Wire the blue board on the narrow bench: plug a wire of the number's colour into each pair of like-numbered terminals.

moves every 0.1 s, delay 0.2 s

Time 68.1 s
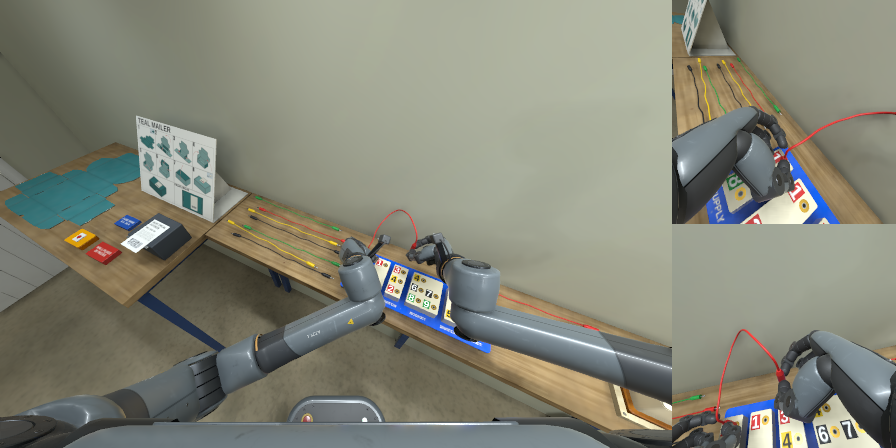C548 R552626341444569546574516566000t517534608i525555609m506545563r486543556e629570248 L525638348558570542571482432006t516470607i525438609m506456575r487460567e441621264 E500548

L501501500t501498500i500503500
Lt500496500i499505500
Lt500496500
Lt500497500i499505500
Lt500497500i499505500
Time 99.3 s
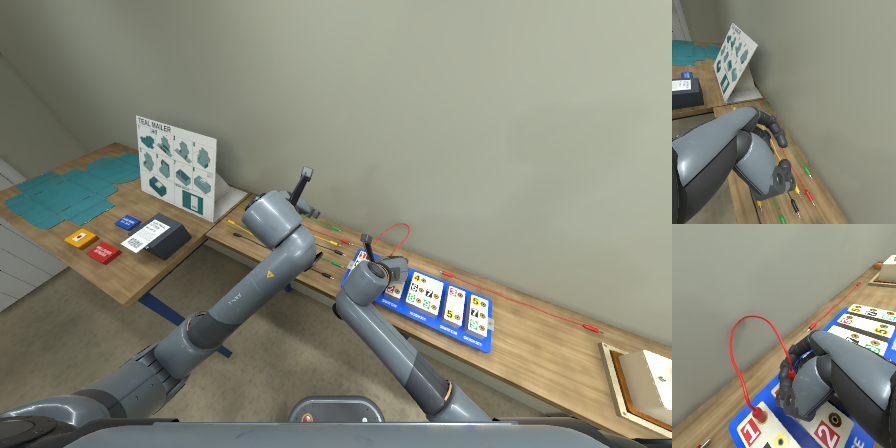C548 R537644345488573567599513504000t518538606i524547607m506545563r486542556e568626241 L484599353554569548576484437007t517471608i525437609m506456575r487460567e424616266 E500548

R502504498
R502502498t501506498i500497497m500499503r500499502
R502500498t501499500i501507500m500498507r500498506
R502497498t500494501i501514501m500500507r500497507
R502490498t500493501m500500506r500499508
R501483498t500494501i501509502m500500506r500500506
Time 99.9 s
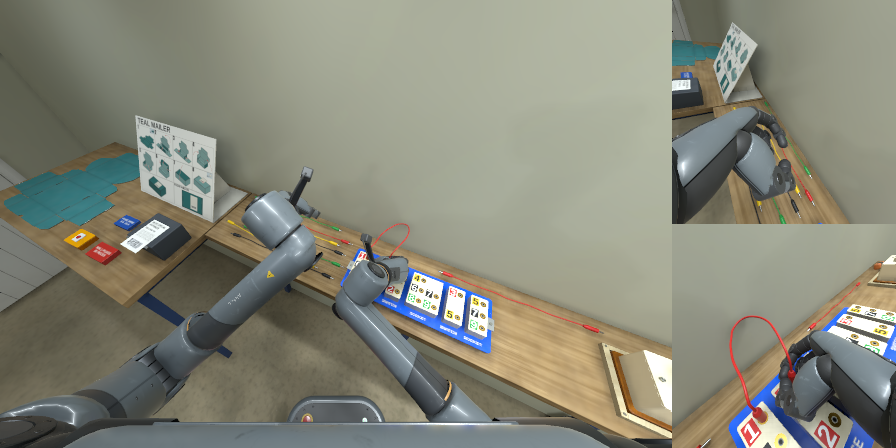C548 R537643344488574567599513504000t518537607i524551607m506543568r487541559e568626241 L484600353554569547576484437007t517471608i525437609m506456575r487460567e424616265 E500548

R500487496i500503501m500500504
R500495494t500499500
hold
R501500498
hold
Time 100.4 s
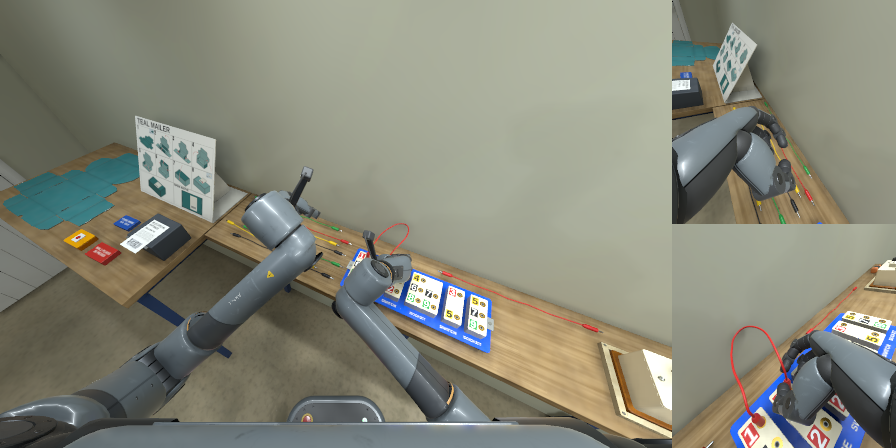C548 R538638342487573567599514504006t518530608i525562609m506544575r487540567e568626240 L484600353554569547576484437007t517471608i525437609m506456575r487460567e424616265 E500548

Rt500506500i500495500
hold
Ri500495500
Rt500503500i500495500
Rt500497500i500495500
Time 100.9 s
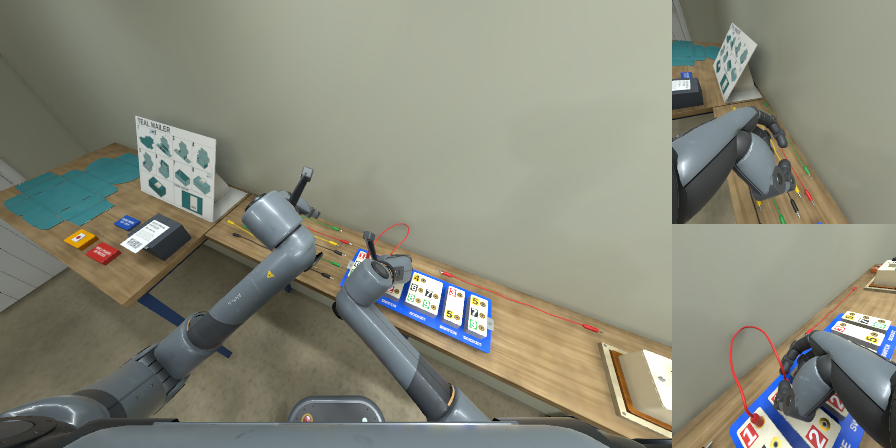C548 R538638342487573567599514504000t518535608i525557609m506544575r487540567e568626239 L484600353554569547576484437007t517471608i525437609m506456575r487460567e424616265 E500548

Ri500495500
Rt500502499i500497498r500500499
Rt501508497i500495496m500500497r500500497
Rt501513495i499492494
R500501500m500500497r500500497
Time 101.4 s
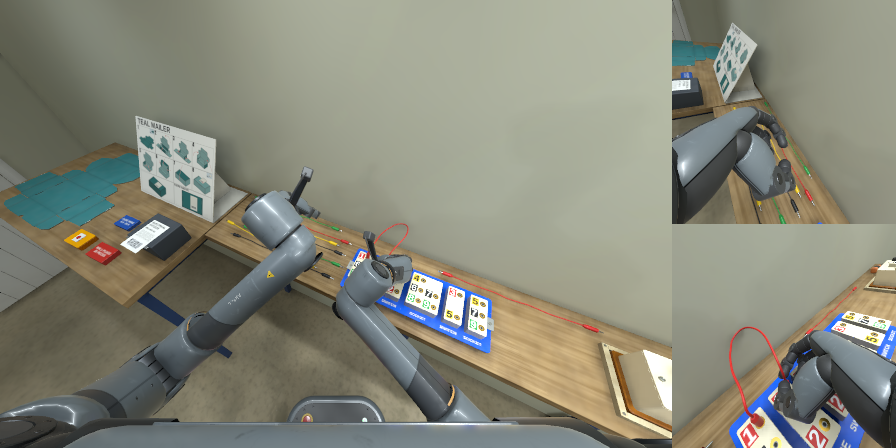C548 R538638342487573567599514504000t518534607i524552608m506544575r487540566e568626239 L484600353554569547576484437007t517471608i525437609m506456575r487460567e423616265 E500548

Ri499492495m500500497r500500497
R501503500t501511495m500500497r500500497
R502504500m500500497r500500497
R502506500i499492495m500500497r500500497
R502508501m500500497
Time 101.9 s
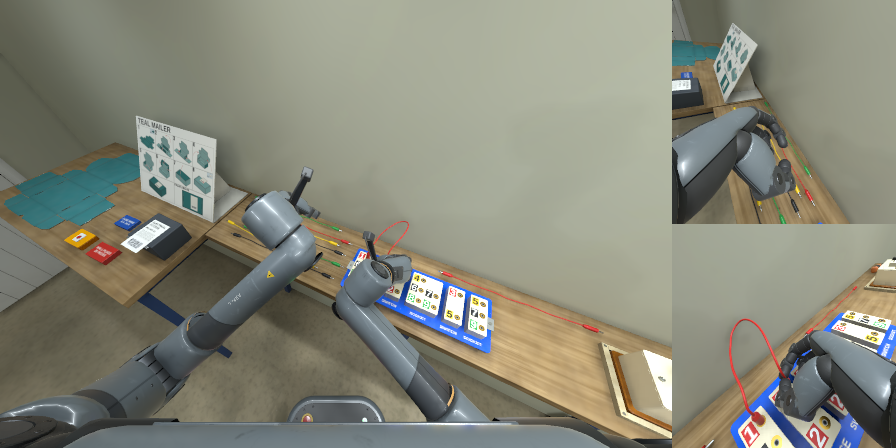C548 R538638342487573567599514504000t517537607i524550607m506544569r487540561e568626240 L484600353554569548576484437007t517471608i525437609m506456575r487460567e424616265 E500548

R501511501m500500497r500501498
R502512501m500500497
Ri500494497r500501499
Rm500501498r500501499
hold
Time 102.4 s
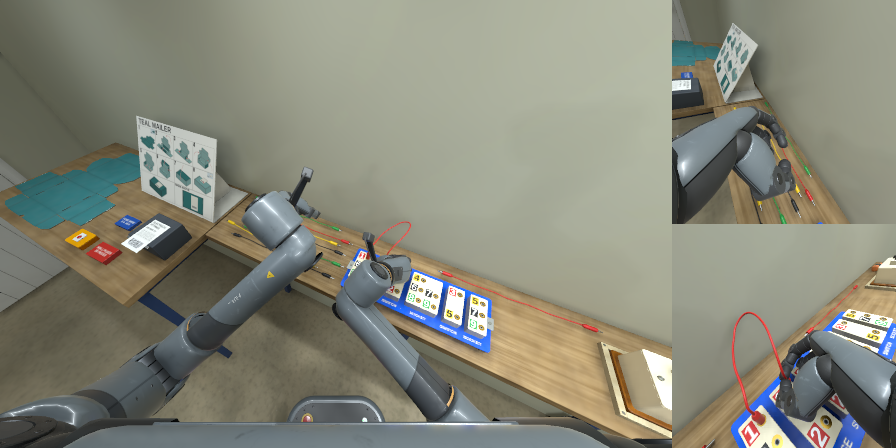C548 R538639343487572568599514504000t516537607i524548605m506544565r487541558e568626240 L484600354554569548576484437007t517471608i525437609m506456575r487460567e424616266 E500548

R502507499
hold
R502505499t503509495i500497499m500500501r500501500
R502500499t502503498i501504502m500499505r500499504
R502498499t501496500i501512503m500501507r500499505
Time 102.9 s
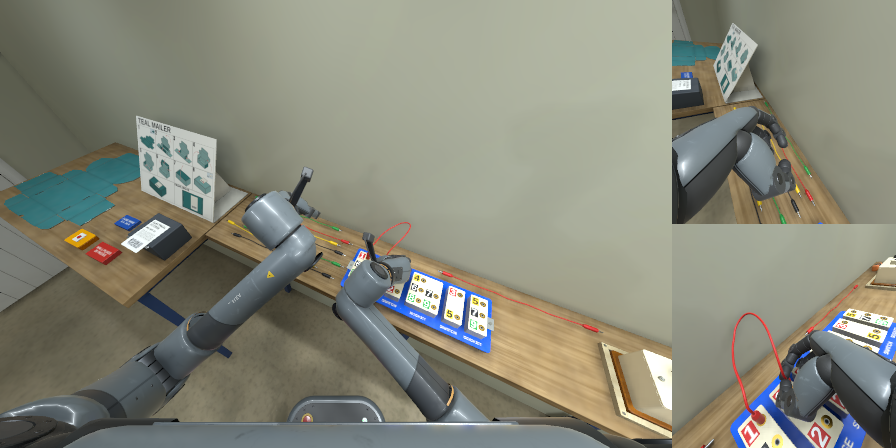C548 R538640343487572568599514504000t516537607i524548605m506545563r487542557e568626240 L484600353554569548576484437007t517471608i525437609m506456575r487460567e424616265 E500548

Rt501493500i501514503m500499509r500499505
R502497495t500493501i501512502m500499507r500500506e504499499 L500499499
R502495488t500496500i501505501r500499505e506499493 L499499499
R502486482e505499489 L497500499500499500500
R503471479e502499491 L497500499
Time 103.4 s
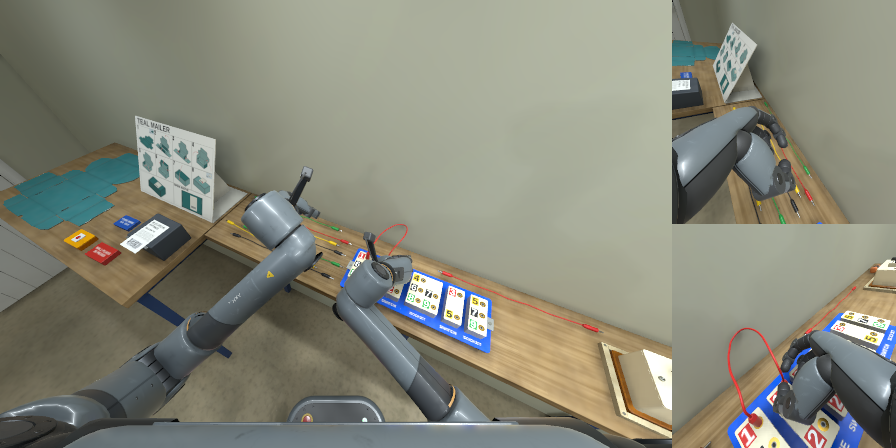C548 R538638341487573567599514504007t517530608i525563609m506544574r487541565e568626239 L484599353554569547576484437007t517471608i525437609m506456575r487460567e423616265 E500548

R503458480e499500498 L497500498500499500500
R502449484e494501508 L496500498500499500500
R500447489499496497500e495501518 L495500498500498500500
R496449493499490492500e500499526 L495500499500498500500
R493460498499485487500e502498523 L495500498500498500500
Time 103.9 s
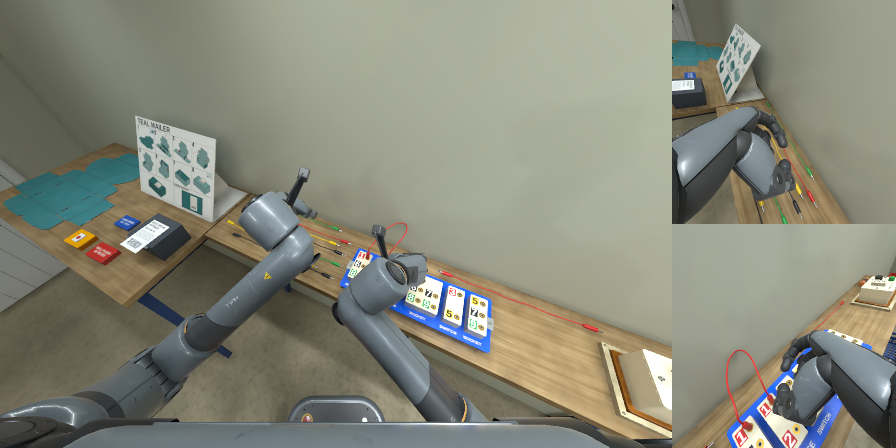C548 R540619331487573567599514504007t517530607i525563609m506544575r487540567e569626237 L482599353553569549577484438007t517471608i525437609m506456575r487460567e423616265 E500548

R491476504498481484500e499499511 L494499497500498500500
R490488507498479483500e498500501 L493499497500498500500
R489493508498479483500e503499499 L493499497500498500500
R488496509498479483500e504499497 L492499497500497500500
R488497510498479484500e500500494 L492499497500497500500
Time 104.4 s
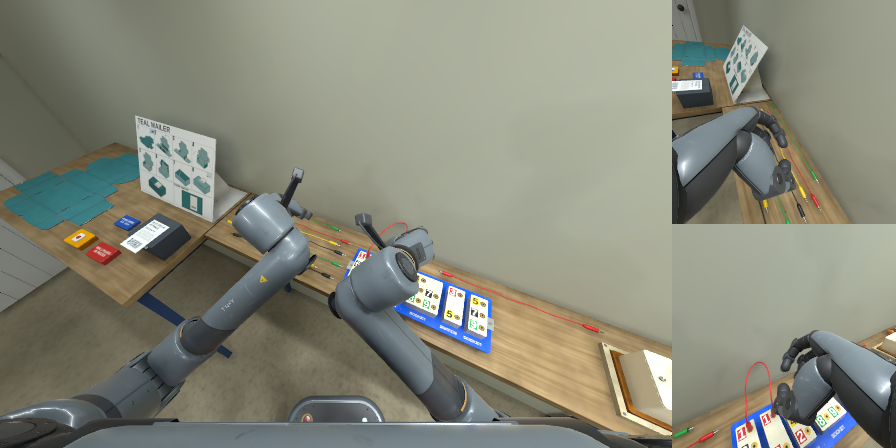C548 R536604331486578560593489536007t517530607i525563609m506544575r487540567e568625245 L479599351552569551579484441007t517471608i525437609m506456575r487460567e422617263 E500548

R489497509498479484500e503500497 L491500496500497500500
R489496508498479484500e512498505 L490499496500497500500
R489496509499478483500 L490499496500497500500
R489497510499478483500 L491499496500497500500
R489497509498479484500 L490499496500496501500
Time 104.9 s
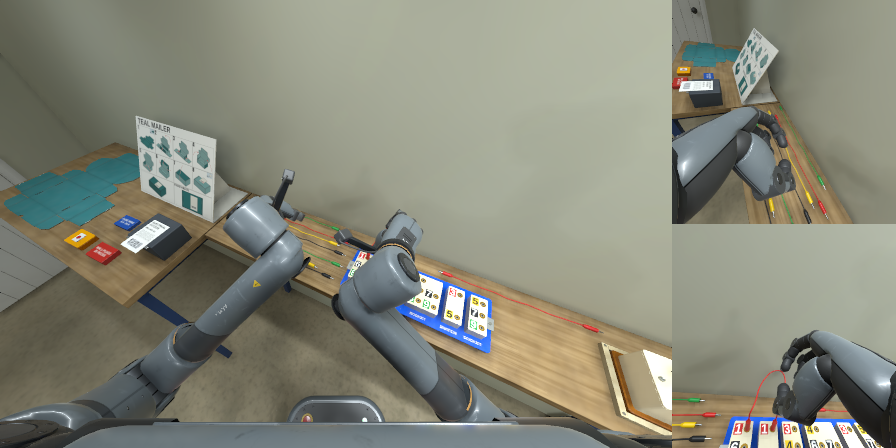C548 R530602336490584553565465568007t517530607i525563609m506544575r487540567e571625245 L474599349549569553582484446007t517471608i525437609m506456575r487460567e421617260 E500548

R488496508498479484500 L490499496500496501500
R488496508498479483500 L490499496500497500500
R489496509498479483500 L491500496500497500500
R489496509498479484500e518488521 L491500496500497500500
R489497509498479484500e517487522 L492499496500497500500
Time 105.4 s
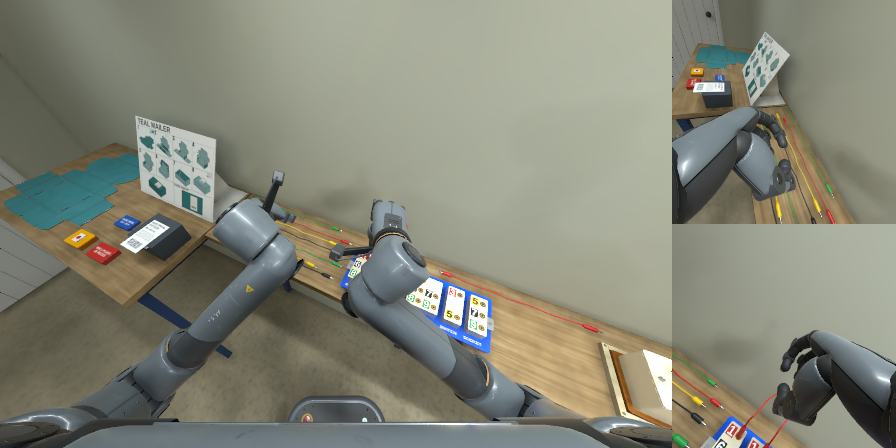C548 R523600340497588548520454586007t517530607i525563609m506544575r487540567e581621254 L469598347545569556586484451007t517471608i525437609m506456575r487460567e420618258 E500548

R489497509498479484500e515486523 L493499497499497500500
R488497509498479484500e513485523 L493499497
R488496508498479484500e512484523 L494499498500498500500
R488496508497479483500e510483524 L494500498
R488496508497479483500e509481524 L495500498500498500500
